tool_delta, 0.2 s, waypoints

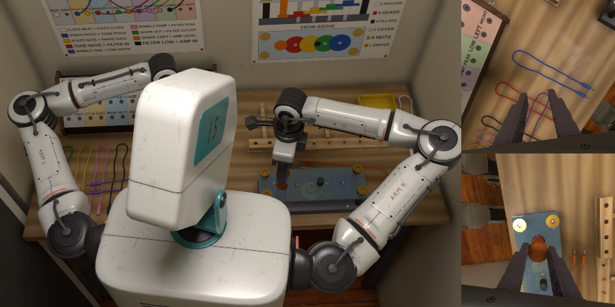R 104 1034 659, 0 100 0, 23 0 97, 33. L -173 1030 767, 0 100 0, 61 0 -79, 36. Base. Camera 1178, -2 82 57, 100 3 0

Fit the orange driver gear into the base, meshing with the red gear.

R500500505500500500491 L500500500500500500500
